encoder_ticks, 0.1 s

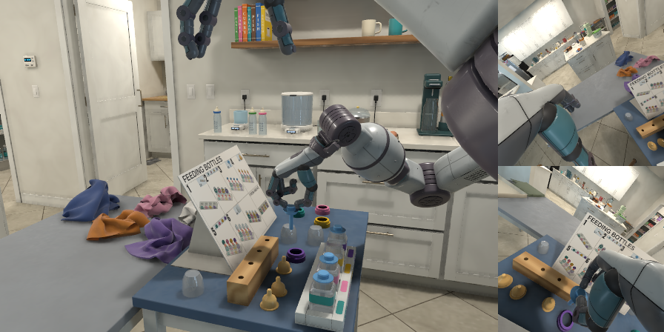R joints 62 35 -33 119 28 -98 44, 709 -170 169, 1 0 -100, 100 -4 1, 7, tips 24 37 134, 27 74 136, 9 56 79. L joints 121 46 -56 104 72 -104 49, 716 213 567, 0 0 -100, -100 0 0, 119, tips 22 14 152, 30 -130 154, 6 -130 154. Torso joints 465. Base. Camera 529 785 535, 29 -93 -25, -96 -29 -2
2752,2446,1674,3398,2364,937,2548,7,24,37,134,27,74,136,9,56,79,3420,2575,1409,3230,2863,860,2606,119,22,14,152,30,-130,154,6,-130,154,465,0,0,2048

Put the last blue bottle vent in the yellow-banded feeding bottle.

2736,2455,1671,3486,2369,874,2591,0,25,43,131,28,69,134,9,56,79,3421,2574,1409,3229,2863,860,2606,119,22,14,152,30,-130,154,6,-130,154,465,0,0,2048
